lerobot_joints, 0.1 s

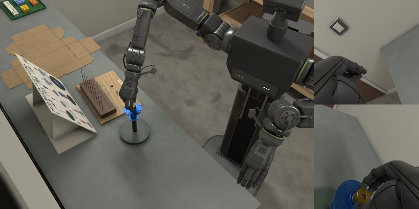R joints -11 115 -8 117 98 -26 11, 460 -367 198, 0 -1 -100, 95 32 -1, 18, tips 15 26 103, 21 57 105, 5 56 104, -8 34 50, -18 33 45. L joints 129 43 -114 107 85 -68 64, 545 159 347, 0 0 -100, -100 0 0, 81, tips 13 10 103, 18 -89 104, 3 -90 105, -11 -90 102, -24 -88 86. Torso joints 784. Base. Camera 1061 201 1155, -52 -39 -76, -60 80 0
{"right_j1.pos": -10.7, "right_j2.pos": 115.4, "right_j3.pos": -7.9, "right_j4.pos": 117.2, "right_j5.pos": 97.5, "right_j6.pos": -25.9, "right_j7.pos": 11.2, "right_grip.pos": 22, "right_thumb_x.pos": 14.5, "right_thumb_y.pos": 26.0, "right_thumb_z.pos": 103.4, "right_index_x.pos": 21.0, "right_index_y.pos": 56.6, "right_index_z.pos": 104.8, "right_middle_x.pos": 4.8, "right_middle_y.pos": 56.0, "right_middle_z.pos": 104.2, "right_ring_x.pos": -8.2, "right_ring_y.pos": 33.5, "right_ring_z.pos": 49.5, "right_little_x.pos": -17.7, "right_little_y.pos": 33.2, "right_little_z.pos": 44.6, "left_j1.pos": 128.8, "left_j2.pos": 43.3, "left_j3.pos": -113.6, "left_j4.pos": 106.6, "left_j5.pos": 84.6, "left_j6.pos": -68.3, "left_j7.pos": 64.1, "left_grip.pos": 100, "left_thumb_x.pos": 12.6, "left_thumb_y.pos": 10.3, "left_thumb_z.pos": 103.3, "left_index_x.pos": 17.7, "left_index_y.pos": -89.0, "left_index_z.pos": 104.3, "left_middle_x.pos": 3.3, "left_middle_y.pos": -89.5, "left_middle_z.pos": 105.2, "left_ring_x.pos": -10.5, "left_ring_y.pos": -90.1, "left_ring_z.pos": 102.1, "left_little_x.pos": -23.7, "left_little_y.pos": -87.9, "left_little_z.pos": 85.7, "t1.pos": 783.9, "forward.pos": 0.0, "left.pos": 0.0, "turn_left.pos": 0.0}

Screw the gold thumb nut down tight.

{"right_j1.pos": -12.3, "right_j2.pos": 115.8, "right_j3.pos": -4.4, "right_j4.pos": 123.7, "right_j5.pos": 66.6, "right_j6.pos": -36.6, "right_j7.pos": 60.8, "right_grip.pos": 3, "right_thumb_x.pos": 14.3, "right_thumb_y.pos": 37.1, "right_thumb_z.pos": 100.0, "right_index_x.pos": 19.1, "right_index_y.pos": 48.9, "right_index_z.pos": 102.8, "right_middle_x.pos": 4.8, "right_middle_y.pos": 51.1, "right_middle_z.pos": 102.8, "right_ring_x.pos": -8.2, "right_ring_y.pos": 34.0, "right_ring_z.pos": 48.1, "right_little_x.pos": -17.3, "right_little_y.pos": 33.2, "right_little_z.pos": 44.1, "left_j1.pos": 128.8, "left_j2.pos": 43.1, "left_j3.pos": -113.6, "left_j4.pos": 106.6, "left_j5.pos": 84.7, "left_j6.pos": -68.4, "left_j7.pos": 64.2, "left_grip.pos": 100, "left_thumb_x.pos": 12.6, "left_thumb_y.pos": 10.3, "left_thumb_z.pos": 103.3, "left_index_x.pos": 17.7, "left_index_y.pos": -89.0, "left_index_z.pos": 104.3, "left_middle_x.pos": 3.3, "left_middle_y.pos": -89.5, "left_middle_z.pos": 105.2, "left_ring_x.pos": -10.5, "left_ring_y.pos": -90.1, "left_ring_z.pos": 102.1, "left_little_x.pos": -23.7, "left_little_y.pos": -87.9, "left_little_z.pos": 85.7, "t1.pos": 783.5, "forward.pos": 0.1, "left.pos": 0.0, "turn_left.pos": 0.0}
